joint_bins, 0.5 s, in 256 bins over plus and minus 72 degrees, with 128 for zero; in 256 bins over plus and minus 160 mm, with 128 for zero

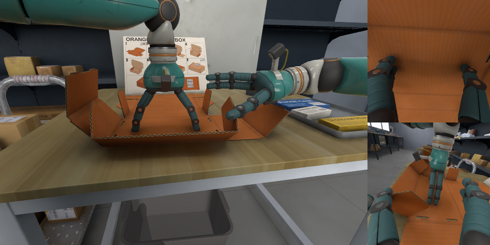R joints 58 62 -30 88 143 -59 -11, 536 -127 97, 5 98 -17, 97 0 25, 126, tips 0 -83 142, 12 74 147, -12 74 147. L joints 108 32 -72 75 80 -87 -24, 566 -6 16, 3 -1 -100, 0 100 -1, 126, tips 0 75 145, 12 -74 147, -12 -75 147. Torso joints 338. Base. Head -6 22. Camera 179 -9 177, 92 -10 -37, -10 -99 0

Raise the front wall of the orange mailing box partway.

144 108 133 88 124 106 120 252 128 133 129 128 128 128 128 128 128 129 129 126 129 130 129 129 237 128 128 128 128 128 128 128 129 128 127 128 128 128 128 128
